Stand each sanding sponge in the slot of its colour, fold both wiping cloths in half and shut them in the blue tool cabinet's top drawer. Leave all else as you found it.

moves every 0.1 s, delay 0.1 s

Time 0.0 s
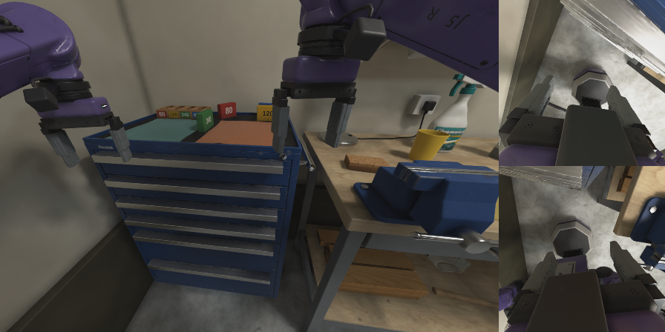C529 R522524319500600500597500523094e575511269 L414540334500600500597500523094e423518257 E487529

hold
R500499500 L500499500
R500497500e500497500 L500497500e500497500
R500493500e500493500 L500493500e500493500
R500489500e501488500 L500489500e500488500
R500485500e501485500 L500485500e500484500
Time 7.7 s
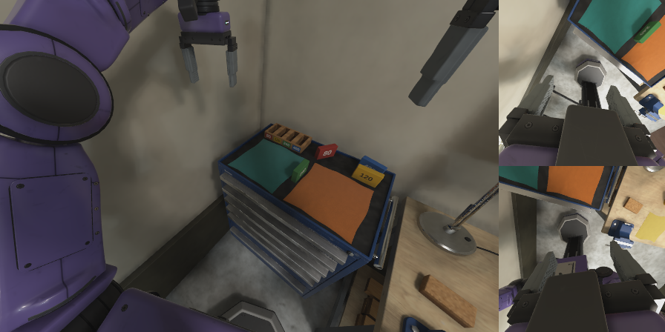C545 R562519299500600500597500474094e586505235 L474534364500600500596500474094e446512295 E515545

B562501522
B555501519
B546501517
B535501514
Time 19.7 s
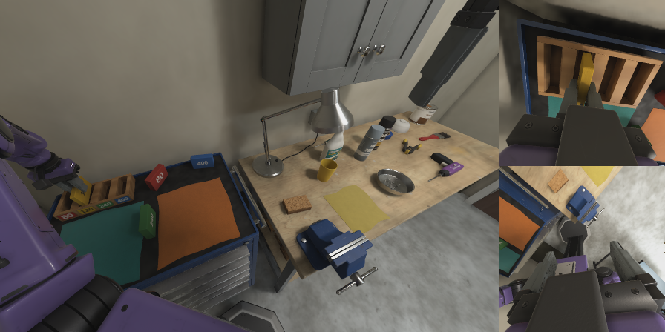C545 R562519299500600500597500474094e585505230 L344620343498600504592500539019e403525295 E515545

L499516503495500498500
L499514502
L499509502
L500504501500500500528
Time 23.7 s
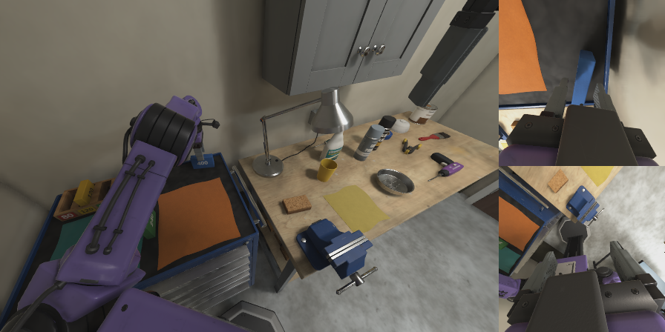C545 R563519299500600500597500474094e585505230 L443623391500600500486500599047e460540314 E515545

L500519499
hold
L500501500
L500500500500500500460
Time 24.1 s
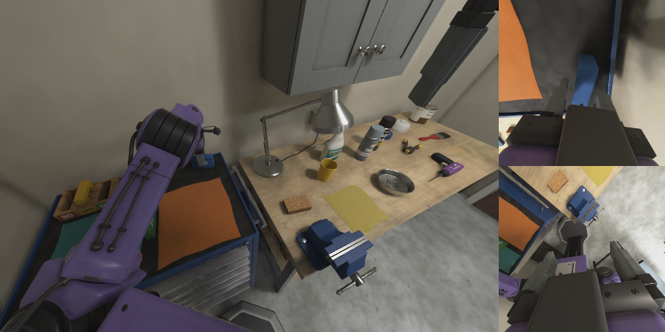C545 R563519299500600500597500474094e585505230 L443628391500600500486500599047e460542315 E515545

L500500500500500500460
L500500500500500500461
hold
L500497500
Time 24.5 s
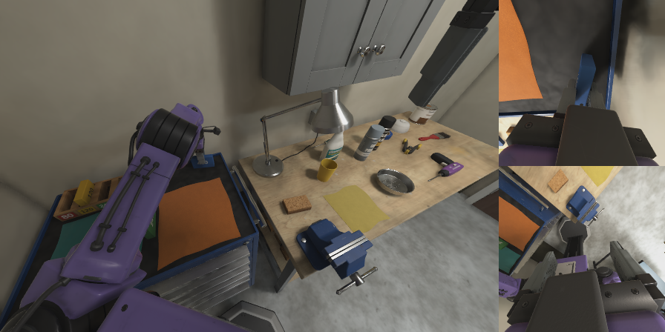C545 R562519299500600500597500474094e585505230 L444628391500600500486500599020e460542315 E515545

L500483500
L499465500
L499448499
L495442497500502501500e497478488
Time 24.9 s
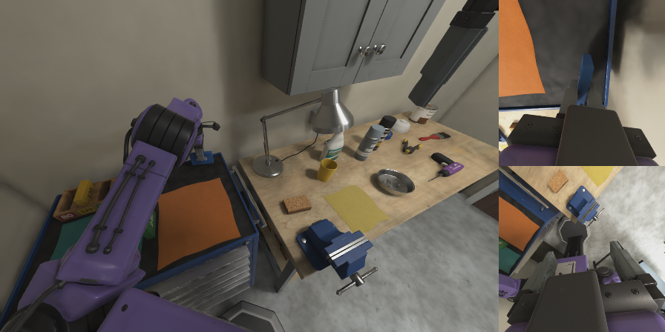C545 R563519299500600500597500474094e585505230 L443615391500600500486500599019e459537312 E515545

L484454491500508501500
L471472485500515502500
L460488480501520502500
L457495478501522503500
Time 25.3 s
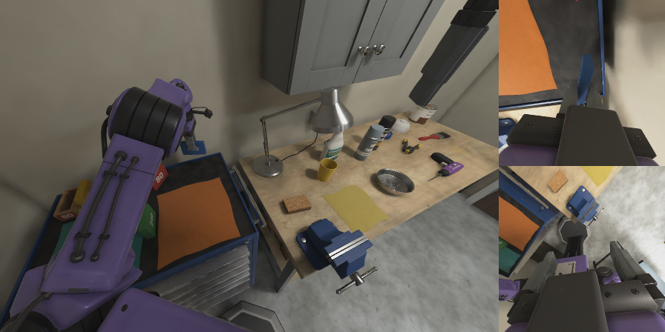C545 R563519299500600500597500474094e585505230 L435605387498600501501499600019e457529308 E515545

L457498478501522503500
L457499477501522503500
L458499478501521503500
L458499478501522503500e487486491
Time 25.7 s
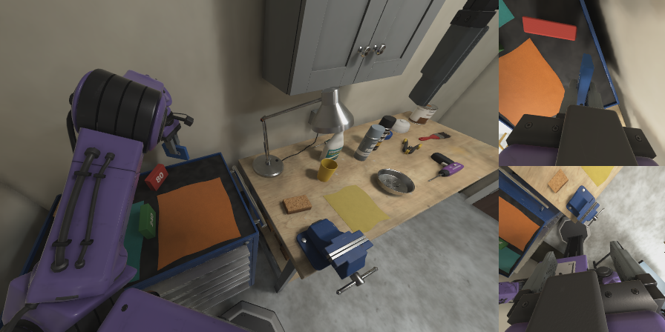C545 R562519299500600500597500474094e585505230 L419604379496600504529497596019e453523304 E515545

L458499478501522503500e486487491
L457499478501522503500e483487491
L458499478501522502500e480488491
L458498478501522502500e478488490
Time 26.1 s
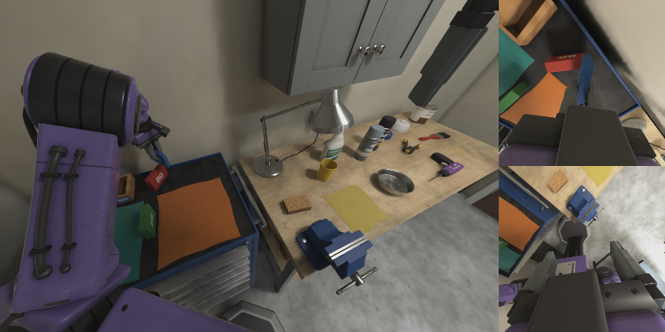C545 R562519299500600500597500474094e585505230 L404604371494600507554497584019e447518300 E515545

L458499478501522503500e476489489
L458499478501521503500e474489488
L458499479501521503500e472490488
L458498478501521503500e471491487
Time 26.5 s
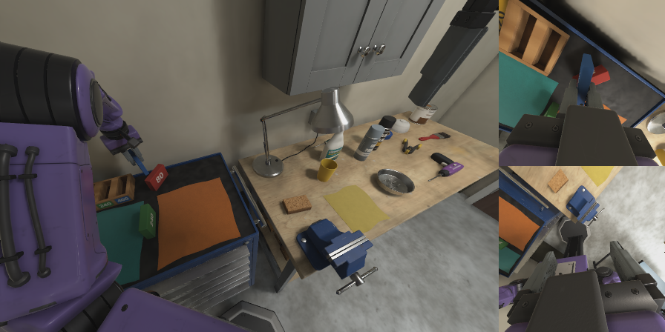C545 R563519299500600500597500474094e585506230 L386604362494599511577498564019e437514296 E515545

L458499479502522503500e470493486
L460501479502521503500
L467509483501517502500
L476518487500513502500
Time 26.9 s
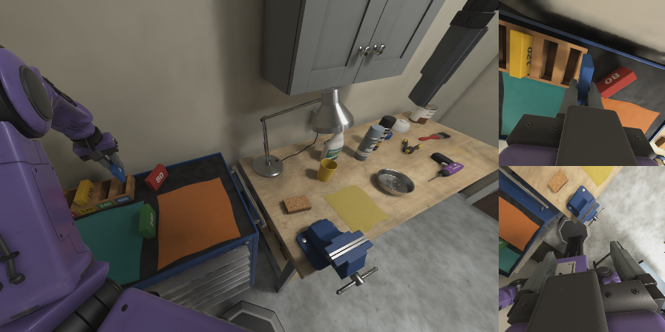C545 R563519299500600500597500474094e586505230 L373605355494599514590499543019e426512292 E515545

L487526493
L495528498500503501500
L499520500
hold
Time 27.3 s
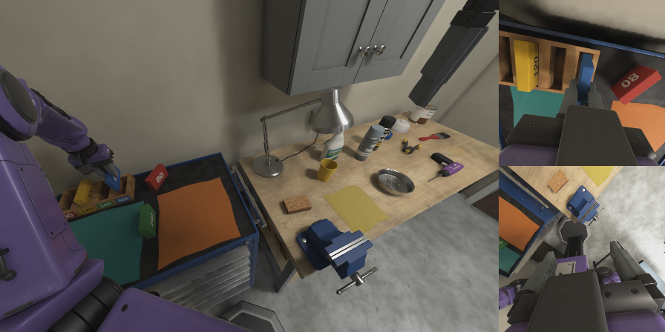C545 R563519299500600500597500474094e585505230 L370614354494599514592500539019e421515293 E515545

hold
hold
hold
L500504500
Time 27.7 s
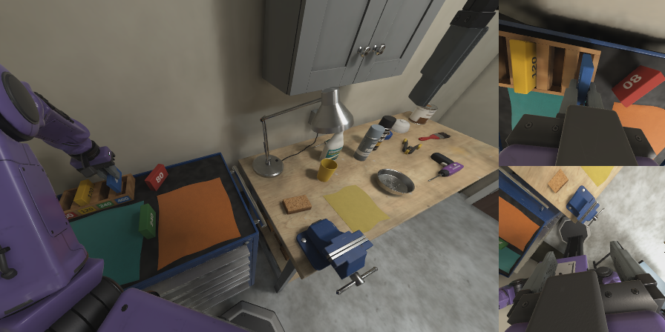C545 R563519299500600500597500474094e585505230 L370614354494599514592500539019e421515294 E515545

L500509501498500499500
L500511500497500498500
L500509499496500498500
L500507499495500498500
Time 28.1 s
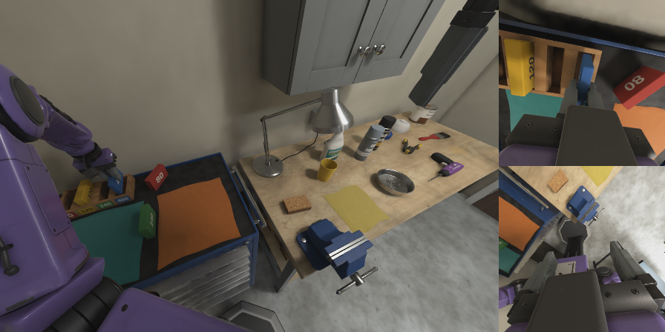C545 R562519299500600500597500474094e585505230 L370617354495599511592500539019e420517295 E515545

L500507499493500497500
L500510501492500497500
L500514501492500497500
L500517501494500497500
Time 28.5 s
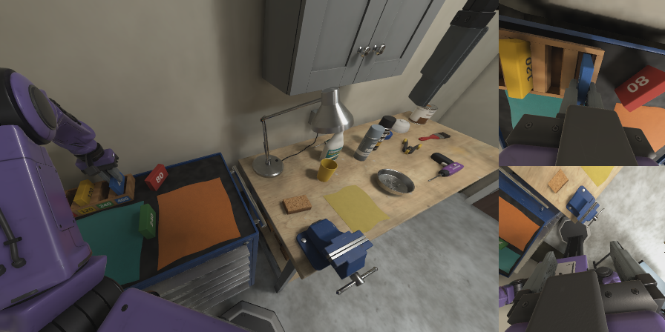C545 R563519299500600500597500474094e585505230 L370621354499600501592501539019e418521300 E515545

L499516501496500498500
L499512501
L500507501500500500528
L500503501
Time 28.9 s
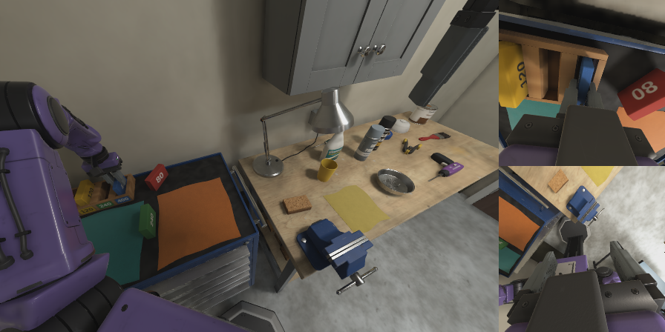C545 R563519299500600500597500474094e586505230 L370625355500600499592500539047e416525303 E515545

hold
L500500500
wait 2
L500482500
L503465498
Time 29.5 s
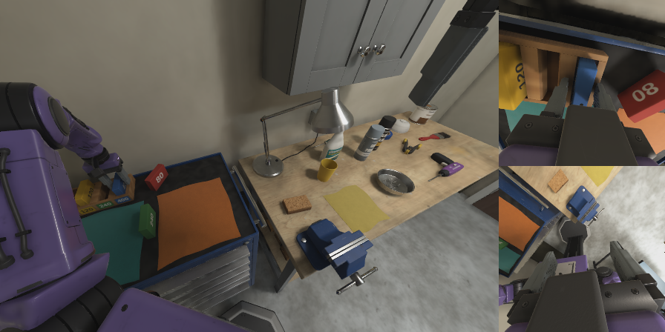C545 R563519299500600500597500474094e586505230 L370624355501600499592500539047e417524302 E515545

L515456487
L530463473500501500500
L544479460e537466469
L552496453e540470468
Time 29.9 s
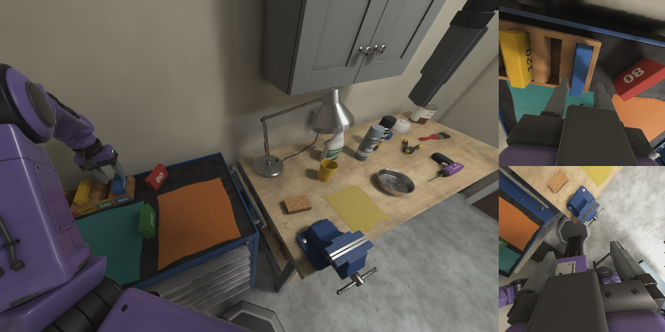C545 R563519299500600500597500474094e586505230 L376612349500600499592500539047e425513293 E515545

L556507450500501500500e540475467
L556511450500502500500e543480468
L554510451e551487473
L551510453e552493476
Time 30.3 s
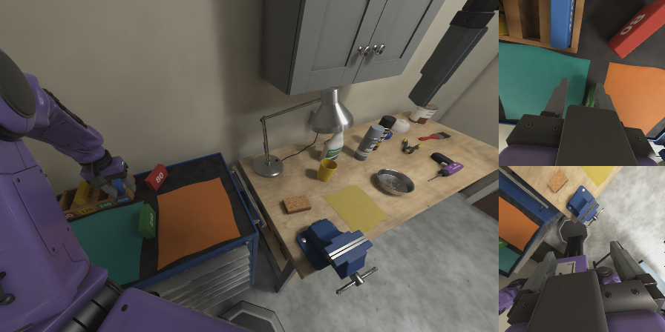C545 R563519299500600500597500474094e585505230 L396614332500600500593500537047e441505281 E515545

L542508461e541496477
L532507470499501499500e526497480
L518504483e512498487
hold
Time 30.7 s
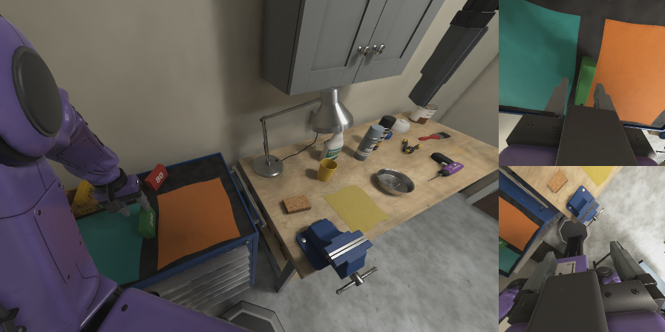C545 R563519299500600500597500474094e585505230 L410616319499600500593500536047e453504274 E515545

hold
hold
L500500500500500500500
hold
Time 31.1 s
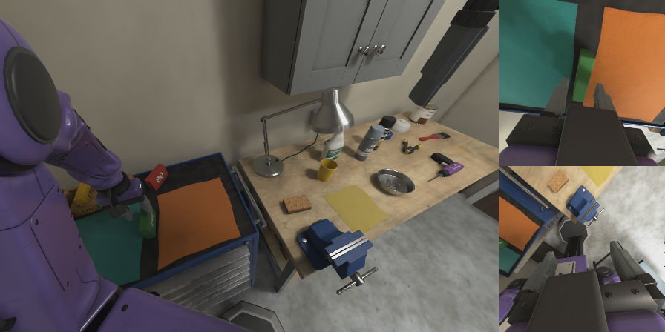C545 R562519299500600500597500474094e586505230 L411616318500600500593500536047e453504273 E515545

hold
L501511500
L501523500
L501531500
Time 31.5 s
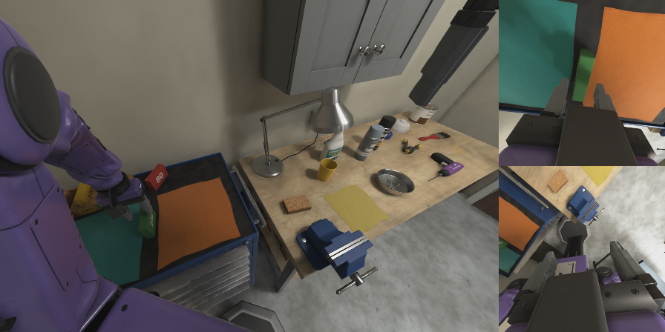C545 R563519299500600500597500474094e585505230 L411618318500600500593500536047e451504276 E515545

L500529500
L500519499
hold
hold
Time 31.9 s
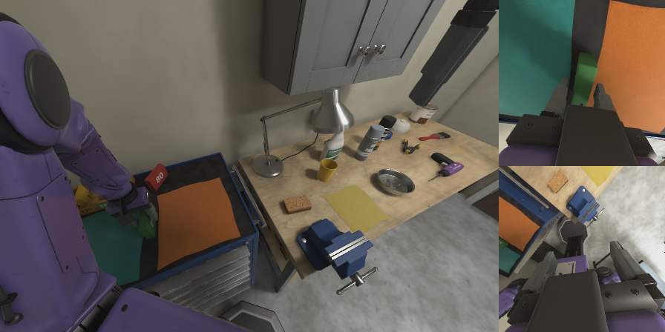C545 R563519299500600500597500474094e586505230 L411628318500600500593500536047e447506281 E515545

L501499499500500500460
L500500500500500500460
L500500501500500500470
hold
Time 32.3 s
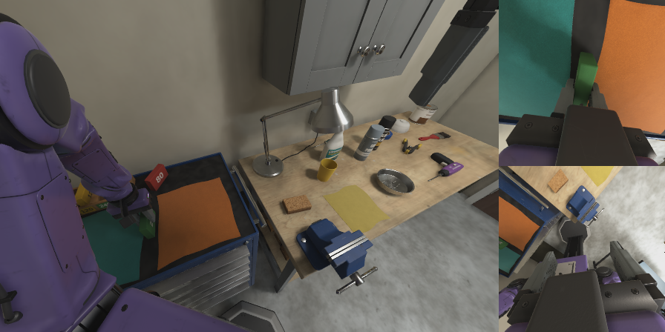C545 R563519299500600500597500474094e585505230 L411627318500600500593500536024e447506282 E515545

L500497500
L500483500
L500465500
L499449501
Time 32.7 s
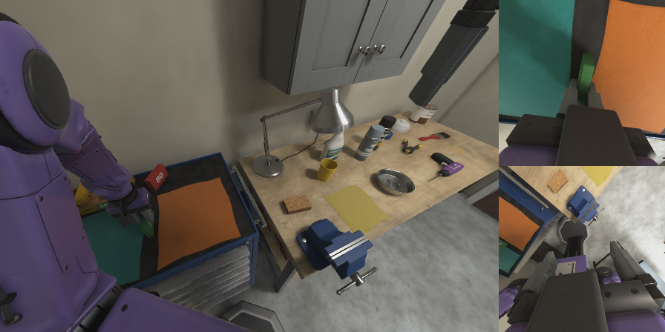C545 R563519299500600500597500474094e586505230 L412624318500600500593500536019e450505277 E515545

L496444502e523494466
L481454510501499501500e506496485
L463470521502499501500e488499508
L449487529503499501500e478504529
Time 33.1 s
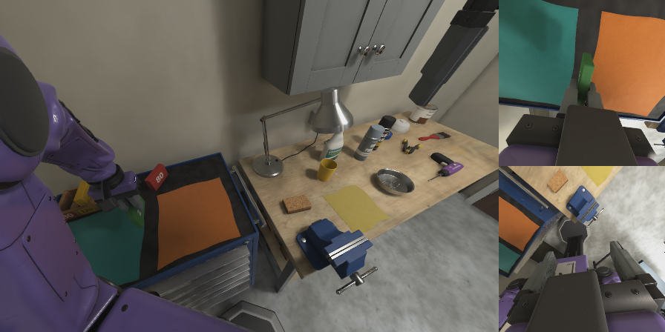C545 R562519299500600501597500474094e585505230 L407606320499600501593500536019e453503271 E515545

L443496533504499502500e478510539
L442499533505499502500e477513541
L443498532505499503500
L444497531505499503500
